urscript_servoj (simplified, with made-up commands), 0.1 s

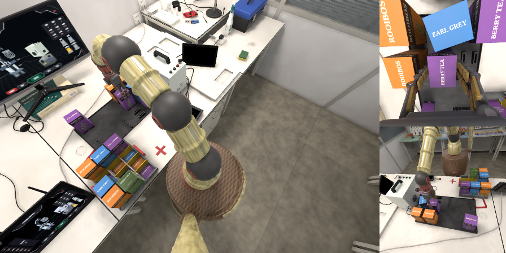R joints 15 40 25 62 0 52 -99, 735 -180 145, 1 0 -100, -100 10 -1, 74. Torso joints 234. Base. Camera 13 136 955, 23 -38 -89, -85 -53 0
servoj([0.2535, 0.7029, 0.4277, 1.0882, 0.0059, 0.9108, -1.7303])
rq_move(113)
set_torso([0.234])
set_base([0.000, 0.000, 0.0000])

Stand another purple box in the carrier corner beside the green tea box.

servoj([0.2540, 0.7032, 0.4273, 1.0879, 0.0062, 0.9124, -1.7222])
rq_move(140)
